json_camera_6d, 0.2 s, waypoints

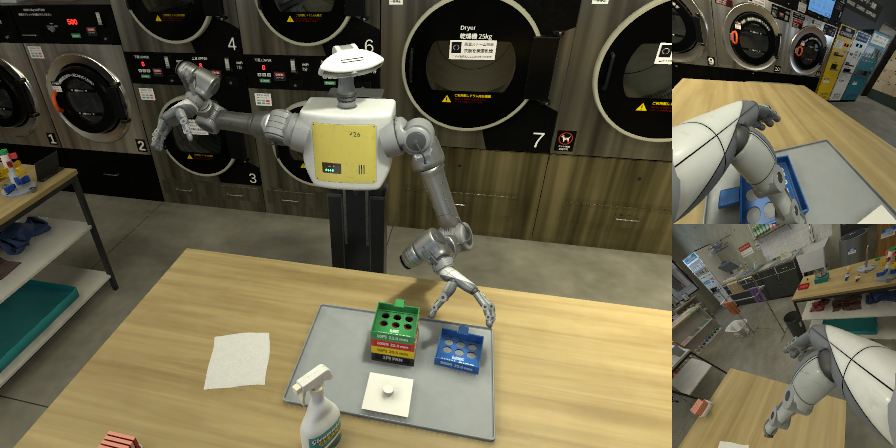R -521 -266 1555, 9 92 -37, -96 18 22, 104, tips 9 -10 133, 25 112 135, 7 113 135, -11 113 131. L 334 261 1322, -18 96 -20, -93 -10 35, 104, tips 7 25 126, 25 -127 126, 7 -128 126, -11 -128 122. Base. Camera 1876, -4 -84 -55
{"right": {"position": [-0.521, -0.266, 1.555], "rotation": [-0.272, -0.335, -0.902, -0.959, 0.179, 0.222], "gripper": 0.104, "thumb": [0.009, -0.010, 0.133], "index": [0.025, 0.112, 0.135], "middle": [0.007, 0.113, 0.135], "ring": [-0.011, 0.113, 0.131]}, "left": {"position": [0.334, 0.261, 1.322], "rotation": [-0.318, -0.248, -0.915, -0.932, -0.097, 0.350], "gripper": 0.104, "thumb": [0.007, 0.025, 0.126], "index": [0.025, -0.127, 0.126], "middle": [0.007, -0.128, 0.126], "ring": [-0.011, -0.128, 0.122]}, "base": [0.000, 0.000, 0.000]}

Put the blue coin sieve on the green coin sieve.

{"right": {"position": [-0.521, -0.266, 1.555], "rotation": [-0.271, -0.336, -0.902, -0.959, 0.178, 0.222], "gripper": 0.104, "thumb": [0.009, -0.010, 0.133], "index": [0.025, 0.112, 0.135], "middle": [0.007, 0.113, 0.135], "ring": [-0.011, 0.113, 0.131]}, "left": {"position": [0.345, 0.294, 1.341], "rotation": [-0.319, -0.249, -0.915, -0.931, -0.096, 0.351], "gripper": 0.104, "thumb": [0.007, 0.026, 0.126], "index": [0.025, -0.127, 0.126], "middle": [0.006, -0.128, 0.126], "ring": [-0.011, -0.128, 0.121]}, "base": [0.000, 0.000, 0.000]}
